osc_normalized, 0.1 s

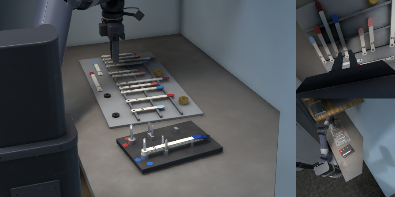R 521 -331 829, 0 0 -100, -100 3 0, 21. Base. Camera -954 25 1402, 86 -27 -43, -31 -95 -1

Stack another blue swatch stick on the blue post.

[0.000, 0.000, -0.033, 0.000, 0.000, 0.000, 0.62, 0.000, 0.000, 0.000]
